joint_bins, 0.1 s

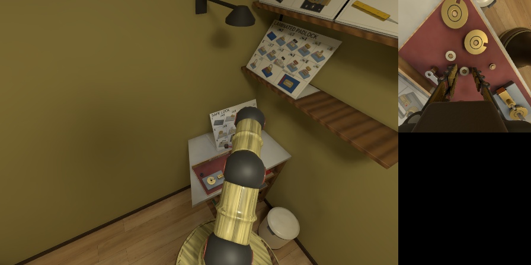R joints 66 53 29 67 0 31 84, 300 -601 35, 0 1 -100, -50 87 1, 40. Torso joints 410. Base. Camera 28 119 1085, 45 -54 -71, -77 -64 0

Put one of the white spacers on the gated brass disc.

128 128 128 128 128 129 128 27 128 128 128 128
